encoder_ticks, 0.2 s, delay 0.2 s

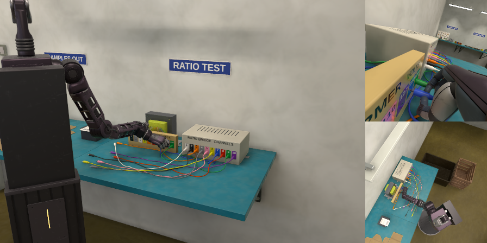R joints 5 17 52 64 -50 -60 115, 208 -640 40, 13 -50 -86, -78 -59 23, 1, tips 14 29 90, 15 47 92, 6 37 53, -8 36 48, -18 35 43. Torso joints 808. Base. Camera -1385 -18 724, 87 -40 -30, -42 -91 0
2101,2246,2644,2779,1477,1360,3355,1,14,29,90,15,47,92,6,37,53,-8,36,48,-18,35,43,808,0,0,2048

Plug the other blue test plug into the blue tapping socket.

2122,2268,2638,2735,1469,1369,3368,0,19,54,72,21,23,72,6,38,53,-9,36,47,-18,35,44,808,0,0,2048
